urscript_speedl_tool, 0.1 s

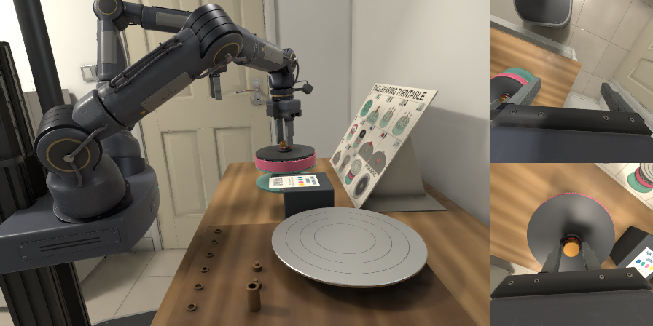R 101 199 898, 0 100 0, 48 0 -88, 37. L -107 63 1108, 0 100 0, -20 0 98, 110. Base. Camera 329, -2 28 96, 100 8 0

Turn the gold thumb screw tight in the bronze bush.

speedl(in_tool([0.000, 0.000, 0.000, 0.00, 0.00, 0.00]), a=5) # right
rq_move(255) # right
speedl(in_tool([0.000, 0.000, 0.000, 0.00, 0.00, 0.00]), a=5) # left
rq_move(0) # left
set_base([0.000, 0.000, 0.00])
